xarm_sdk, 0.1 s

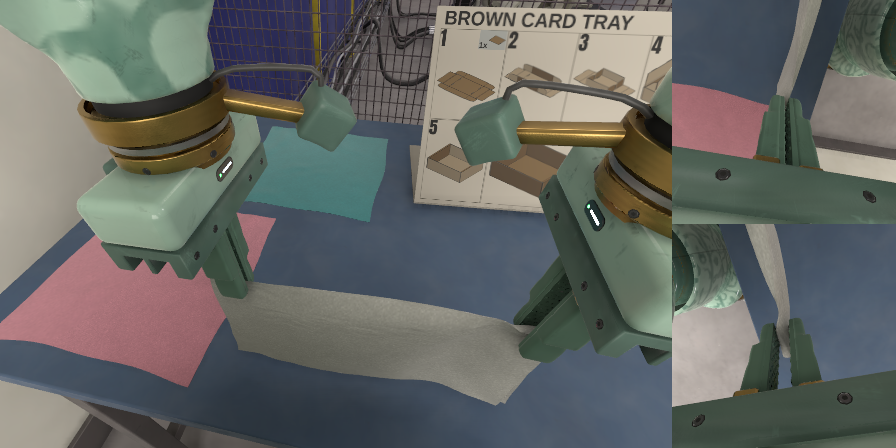R 396 -98 159, -1 7 -100, 100 0 -1, 11. L 395 131 158, -1 -6 -100, -100 0 1, 2. Base. Head 12 44. Camera 254 17 376, 70 15 -70, 21 -98 0
right.set_servo_cartesian([395.7, -98.2, 158.8, -179.5, -3.7, 90.2])
right.set_gripper_position(85)
left.set_servo_cartesian([395.0, 130.7, 158.4, 179.6, -3.3, -90.1])
left.set_gripper_position(16)
base.move(0.0, 0.0, 0.0)
head.move(12.1, 44.1)

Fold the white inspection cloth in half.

right.set_servo_cartesian([407.0, -98.1, 153.3, -177.0, -3.7, 90.0])
right.set_gripper_position(63)
left.set_servo_cartesian([406.2, 130.9, 152.9, 177.5, -3.2, -90.0])
left.set_gripper_position(24)
base.move(0.0, 0.1, 0.0)
